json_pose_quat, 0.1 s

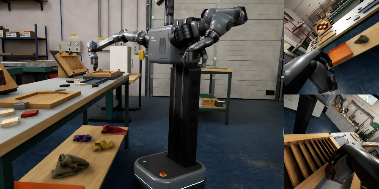R 320 -677 938, 2 1 -100, 20 98 2, 24, tips 16 25 123, 25 64 125, 6 66 125, -13 40 66. L 322 548 995, 1 0 -100, -91 42 -1, 12, tips 18 -27 107, 26 -66 109, 6 -44 75, -13 -40 67. Base. Camera 1055 1316 1051, -51 -84 -17, -85 52 2
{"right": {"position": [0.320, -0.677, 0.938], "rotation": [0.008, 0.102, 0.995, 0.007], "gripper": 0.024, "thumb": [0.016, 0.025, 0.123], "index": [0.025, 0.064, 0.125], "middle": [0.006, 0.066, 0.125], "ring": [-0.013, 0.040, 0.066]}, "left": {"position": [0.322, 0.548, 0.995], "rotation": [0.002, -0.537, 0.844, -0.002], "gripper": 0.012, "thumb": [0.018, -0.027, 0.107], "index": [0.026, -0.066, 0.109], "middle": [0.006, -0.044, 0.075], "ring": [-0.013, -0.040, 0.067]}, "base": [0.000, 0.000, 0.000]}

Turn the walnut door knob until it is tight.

{"right": {"position": [0.321, -0.677, 0.938], "rotation": [0.014, 0.331, 0.943, 0.009], "gripper": 0.007, "thumb": [0.019, 0.051, 0.115], "index": [0.024, 0.051, 0.121], "middle": [0.006, 0.051, 0.119], "ring": [-0.013, 0.040, 0.064]}, "left": {"middle": [0.006, -0.043, 0.074]}}
